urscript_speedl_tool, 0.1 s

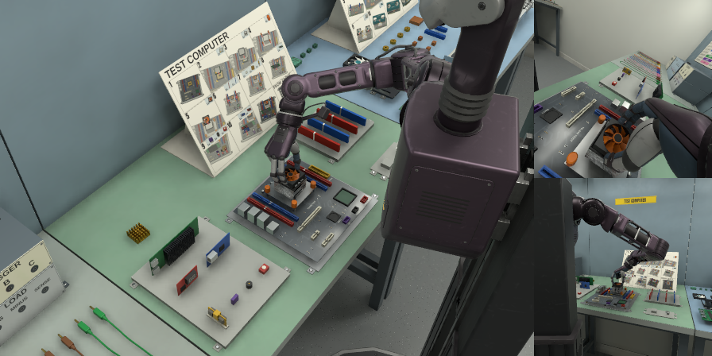R 58 967 952, 20 97 -16, -59 -1 -81, 45, tips 14 10 105, 20 67 105, 6 67 105, -9 35 47, -18 35 43. Base. Camera 1043, 0 72 70, 100 0 0

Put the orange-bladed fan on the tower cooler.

speedl(in_tool([0.008, -0.018, 0.003, 0.00, 0.00, 0.00]), a=5)
rq_move(159)
set_thumb([0.000, 0.000, 0.000])
set_index([0.000, 0.000, 0.000])
set_middle([0.000, 0.000, 0.000])
set_ring([0.000, 0.000, 0.000])
set_little([0.000, 0.000, 0.000])
set_base([0.000, 0.000, 0.00])
